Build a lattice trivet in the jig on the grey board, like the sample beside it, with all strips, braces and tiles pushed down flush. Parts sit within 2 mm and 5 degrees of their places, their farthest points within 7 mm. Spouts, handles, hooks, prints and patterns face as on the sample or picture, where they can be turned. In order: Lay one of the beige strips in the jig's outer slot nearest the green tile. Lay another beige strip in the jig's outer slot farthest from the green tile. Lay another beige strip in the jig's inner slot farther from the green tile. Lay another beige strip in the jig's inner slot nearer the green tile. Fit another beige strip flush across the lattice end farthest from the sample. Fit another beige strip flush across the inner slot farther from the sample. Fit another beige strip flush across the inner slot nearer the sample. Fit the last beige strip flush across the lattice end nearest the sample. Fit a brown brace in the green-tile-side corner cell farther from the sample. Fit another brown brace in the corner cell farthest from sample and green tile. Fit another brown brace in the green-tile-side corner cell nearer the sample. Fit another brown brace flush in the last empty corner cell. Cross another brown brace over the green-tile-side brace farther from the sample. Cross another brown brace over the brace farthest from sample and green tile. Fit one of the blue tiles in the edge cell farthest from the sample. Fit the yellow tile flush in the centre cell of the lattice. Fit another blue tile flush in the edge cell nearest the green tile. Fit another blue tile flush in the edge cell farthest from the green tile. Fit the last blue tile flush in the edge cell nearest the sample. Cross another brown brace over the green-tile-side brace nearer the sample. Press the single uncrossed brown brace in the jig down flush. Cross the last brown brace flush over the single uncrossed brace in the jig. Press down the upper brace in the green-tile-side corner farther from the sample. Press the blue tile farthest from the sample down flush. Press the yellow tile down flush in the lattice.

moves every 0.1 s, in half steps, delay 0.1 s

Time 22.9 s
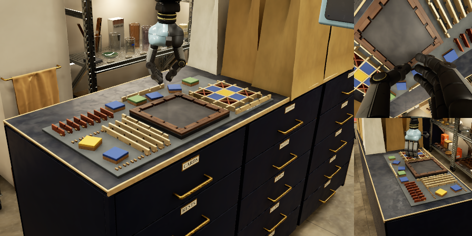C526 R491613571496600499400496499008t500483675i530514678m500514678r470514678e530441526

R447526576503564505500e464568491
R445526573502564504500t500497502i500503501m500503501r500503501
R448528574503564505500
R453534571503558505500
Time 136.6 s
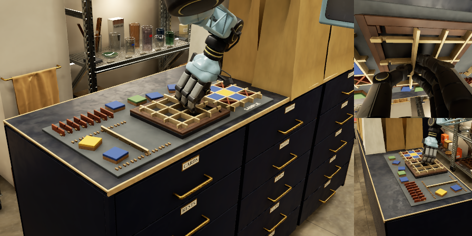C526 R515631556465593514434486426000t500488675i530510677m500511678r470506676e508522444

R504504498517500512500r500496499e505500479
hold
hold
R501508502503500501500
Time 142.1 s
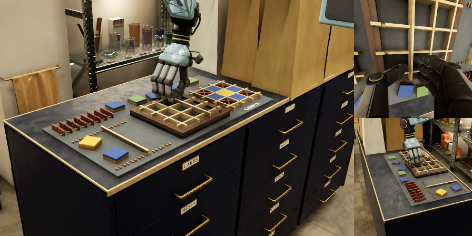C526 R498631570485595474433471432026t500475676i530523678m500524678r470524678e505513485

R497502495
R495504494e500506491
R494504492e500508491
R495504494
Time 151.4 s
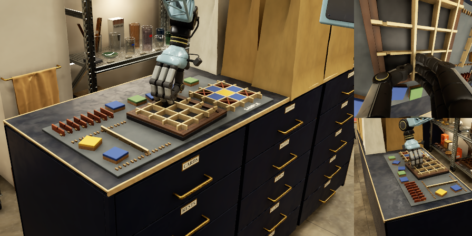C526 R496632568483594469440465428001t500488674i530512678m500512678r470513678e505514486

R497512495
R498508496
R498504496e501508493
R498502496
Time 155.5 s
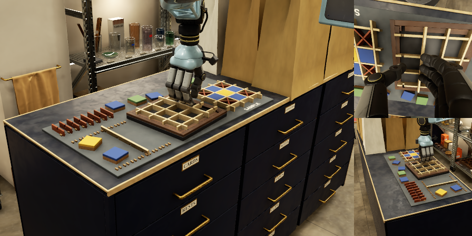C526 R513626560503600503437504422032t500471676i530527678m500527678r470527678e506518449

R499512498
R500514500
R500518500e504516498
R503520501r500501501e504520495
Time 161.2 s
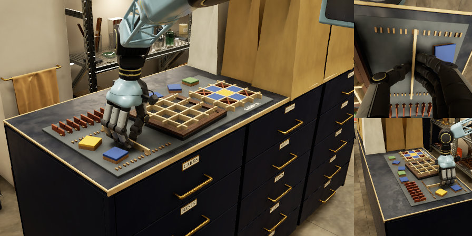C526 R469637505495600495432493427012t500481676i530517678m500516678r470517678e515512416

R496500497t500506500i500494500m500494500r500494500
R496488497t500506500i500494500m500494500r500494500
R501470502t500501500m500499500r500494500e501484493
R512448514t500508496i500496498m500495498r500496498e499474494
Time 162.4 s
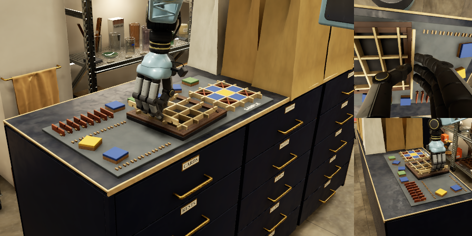C526 R492624532494600494433492426000t500486675i530509678m500510678r470510678e509509433

R580502596e481522582
R580500596500498500500e484522587
R578500592e486520588
R571500583500498500500e491520583
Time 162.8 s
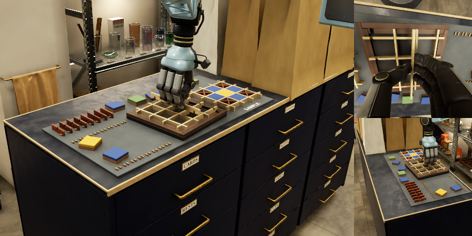C526 R508624551494600493434491425000t500486675i530509678m500510678r470510678e505513450

R561504572500498500500e494520572
R541510551e499520555
R527518531
R514514513
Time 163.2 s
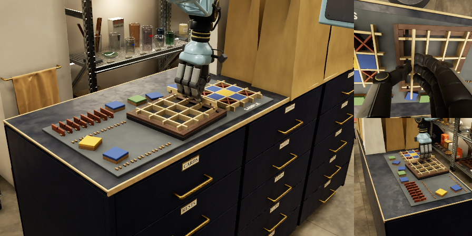C526 R519626564493599493435490424000t500486675i530509678m500510678r470510678e505517463

hold
R500500500
hold
hold
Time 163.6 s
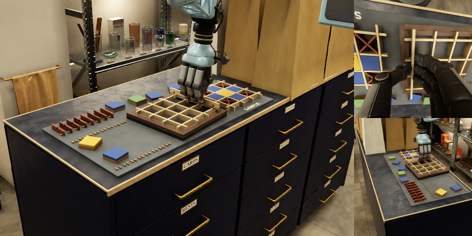C526 R520627565493600493435491424000t500486675i530509678m500510678r470510678e505517463

R499502498500498500500
R498504496
R499508498
R500510500
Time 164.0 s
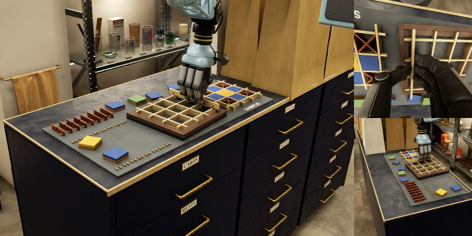C526 R520628564494600493436491424000t500486675i530509678m500510678r470510678e505517463

R500510500
R498508501
R498508501
R499510503
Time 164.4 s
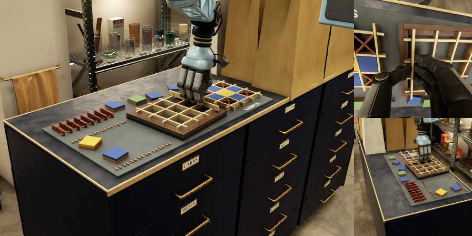C526 R520630565494600493436491424000t500486675i530509678m500510678r470510678e505518463

R500508500
R504508498
R503510496
hold
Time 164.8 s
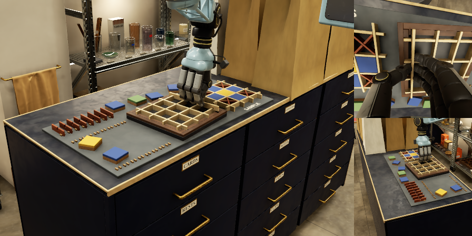C526 R520631565494600493436491424000t500487675i530509678m500510678r470510678e505519464

R500512500
Re503514501
hold
R499512498t500520491r500488495
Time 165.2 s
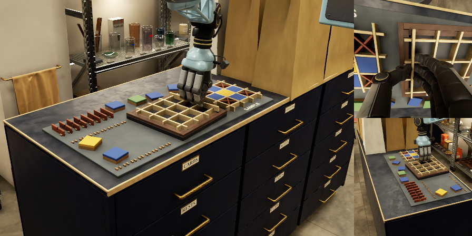C526 R520631565494600493436491424000t500487675i530509678m500510678r470511678e505519464

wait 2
R499508498t500510496i500494498m500493498r500494498
R499504498t500500499i500499500m500499500r500499500
R499502498498500501500t500499500i500501500m500501500r500501500
R498500496
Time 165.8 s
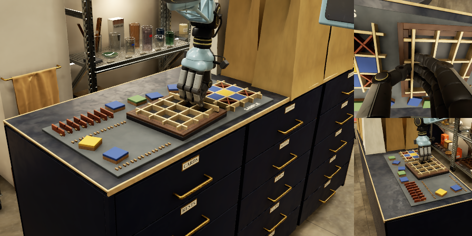C526 R520631564494600493436491424003t500485675i530510679m500511679r470511678e505519463

R498488496t500500499i500501500m500501500r500501500
R499474498500498500500t500499500i500501500m500501500r500502500
R499466503504498498500t500496500i500505500m500505500r500506500e499488489
R501468511506498495500t500491500i500510500m500510500r500509500e501496484
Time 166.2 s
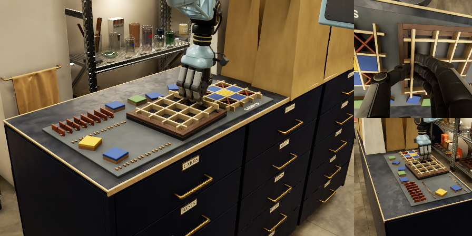C526 R520626564494600493436491423006t500483675i530512678m500512679r470514678e505517462

R506482524507498492500t500488500i500513500m500512500r500511500
R506492535509498491500t500490500i500512500m500511500r500510500
R508502534512498492500t500494500
R504502525512498492500t500498500
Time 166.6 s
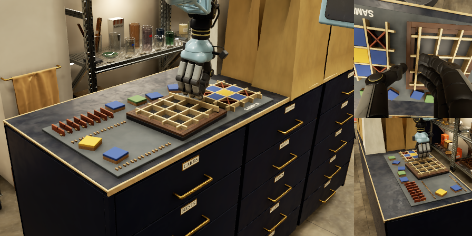C526 R521624570500600500437500422030t500472676i530525678m500525678r470525678e505518462

R501504511508500494500
R499506503
R502508499502500499500
R502508499
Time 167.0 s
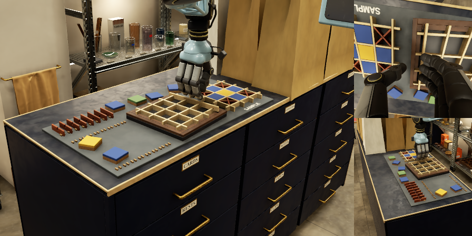C526 R521625572503600503437504422032t500471676i530527678m500526679r470526678e505520460

R500508500e503512496
R500508500
R500508500
R500508500
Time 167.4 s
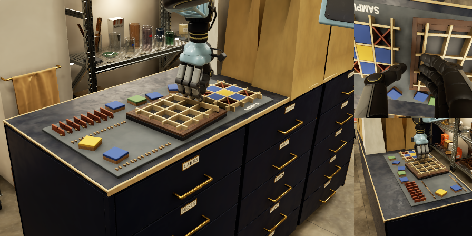C526 R521626572503600503437504422032t500471676i530526678m500526679r470526678e506522460

R503508501
hold
hold
hold
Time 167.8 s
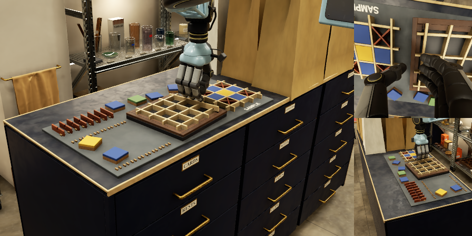C526 R521627572503600503437504422032t500471676i530526677m500526678r470526678e506522460

R500516500i500502501m500500499
R500524500
R500530500i500503502m500501500
R503534501m500502501
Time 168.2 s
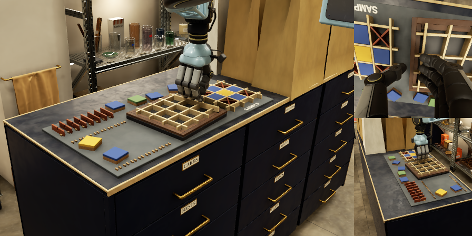C526 R521627571503600502437503422030t500471676i530524676m500525677r470526678e506522461

Ri500505504
R503532501i500506504m500504502
Ri500507505m500505503r500503502
hold
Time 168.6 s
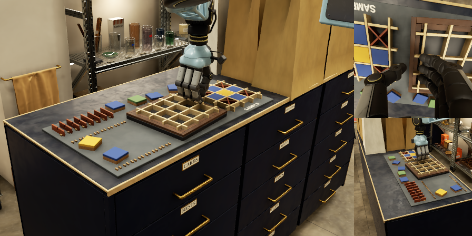C526 R521629571502600501437502422030t500471676i530524677m500525677r470525677e506522462

Ri500507503
Ri500507503
R500522500t500501500i500503502m500502502r500501502
R500502500504502498500t500505500i500497501m500497501r500497501e503510485
R494482496504508498500t500508500i500493501m500494501r500494501e500494482
R469474484502528499500t500511500i500490500m500490500r500490500e497476477
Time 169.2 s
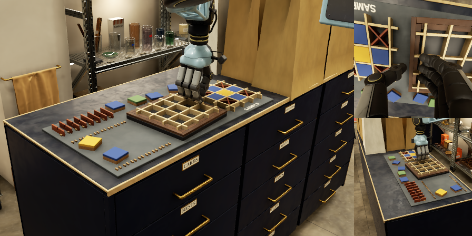C526 R521628571502600502437503423027t500474676i530523678m500524678r470524678e506522461

R443474471500546500500t500504500i500495500m500495500r500495500e494460471
R425486462498560501500t500505500i500496500m500495500r500495500e495462473
R420496462498566501500t500502500i500499500m500499500r500499500e496464475
R419500460499570503500t500508497i500495498m500496498r500496498e498470479
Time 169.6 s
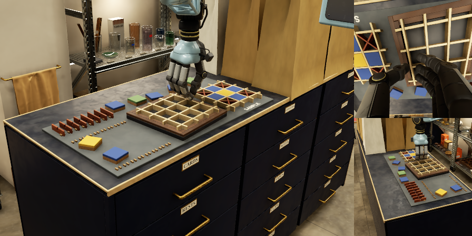C526 R511624566502600501418502443013t500480676i530516678m500517678r470517678e505516457

R421500459499570503500t500502500i500499500m500498500r500498500e499470476
R421500459498570505500t500503499i500498500m500498500r500498500e500476478
R421500459498570505500t500507497i500496499m500496499r500496499e501478475
R421500459500570504500t500499501i500501500m500501500r500501500
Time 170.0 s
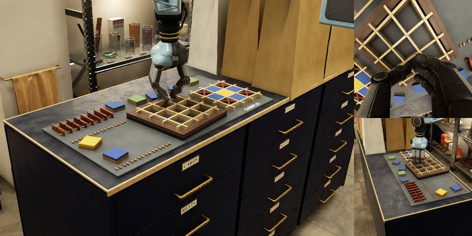C526 R495624558501600500401501489006t500484675i530514678m500514678r470514678e505510452

R422500461500568504500i500501501m500501501r500501501e497452490
R425498462500566504500m500502501e496452497
R423498463500566504500e501470484
R426500461502566504500e503496476
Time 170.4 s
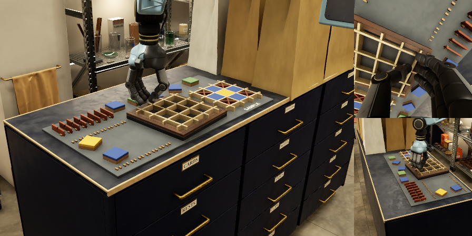C526 R477624550498600501409498542007t500484675i530514678m500514678r470514678e504502449

R425500459502564504500e505502475
R427498463502562504500e506504477
R431500466502562504500e503510485
R433502465504562503500e504514482
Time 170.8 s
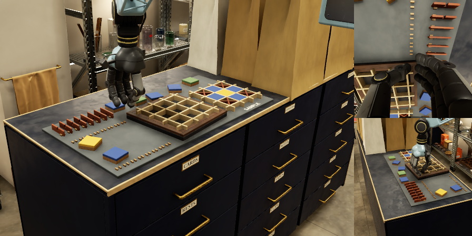C526 R461624542497600504437495577007t500484676i530514679m500514678r470514678e505503444

R430500464504560503500e503516487
R433498465503558501500e505516488
R436500467501558502500e503520496
R434500466502558504500e501520502
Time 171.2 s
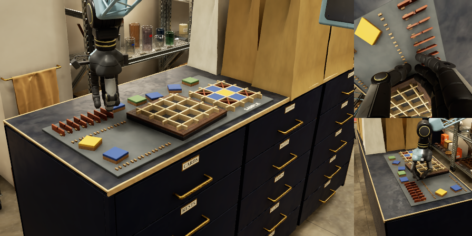C526 R447624535499600507474493596007t500484676i530514679m500514678r470514678e506507442

R434502466504558503500e502524504
R434498466503558501500e501524511
R436500467503556501500e498526519
R435500470503556501500e497524529
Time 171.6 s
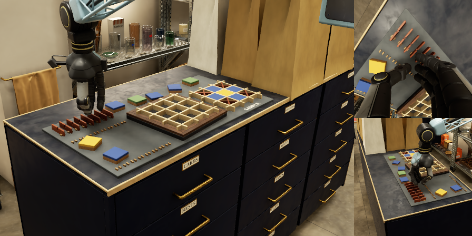C526 R434624528502600509515491598007t500484676i530514679m500514678r470514678e506512445

R436500467503556501500e498526532
R436504467502556499500
R437508469502554499500
R450522476500546500500
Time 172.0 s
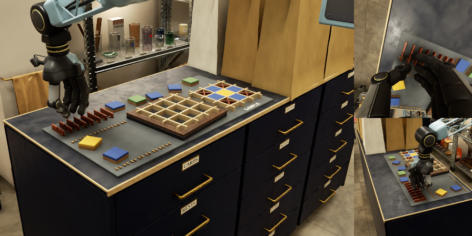C526 R420624521507599510552488585007t500484676i530514679m500514678r470514678e505518455

R465530484501532502500
R483530493501518502500
R494516496499508503500
hold
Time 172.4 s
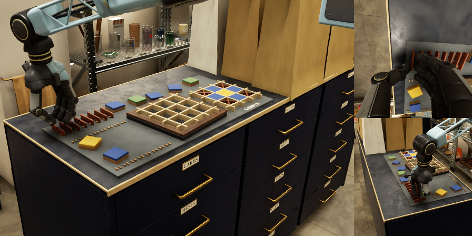C526 R414630518509599509568487573007t500484676i530514679m500514678r470514678e506523464

hold
R501500502500500500500
R501500502
hold
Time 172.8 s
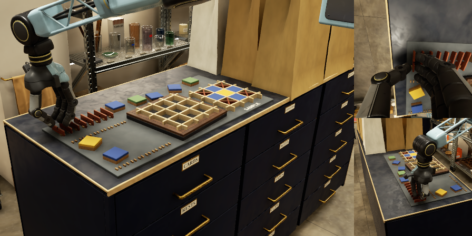C526 R414630518508599509568488572007t500484676i530514679m500514678r470514678e506523463

hold
hold
R501504502
R501508506
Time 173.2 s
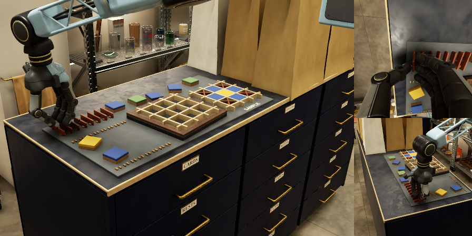C526 R414630519508599509568488572007t500484676i530514679m500514678r470514678e506523463

R502510508
R502510508
R502510504
R500510500
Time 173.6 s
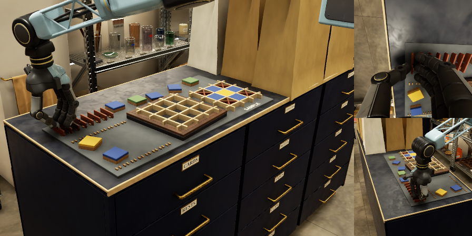C526 R414632520509599509568488572007t500484676i530514679m500514678r470514678e506524466

R499510498
R499512498
R500512500
R498512501
